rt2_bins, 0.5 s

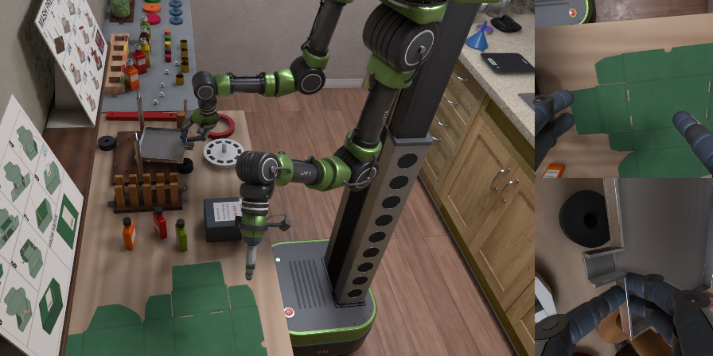R 534 -206 87, 52 -11 -85, 84 -14 53, 0, tips 0 -7 143, 12 8 147, -12 7 147. L 404 429 242, 0 0 -100, 16 99 0, 90, tips 0 54 145, 12 -53 147, -12 -53 147. Base. Camera 550 1103 1170, -17 -70 -69, -98 15 9

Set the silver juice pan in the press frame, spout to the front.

0 174 113 103 133 124 156 255 128 127 129 128 127 127 128 128 127 128 128 128 128 128 128 73 128 128 128 128 128 128 128 128 128 128 128 128
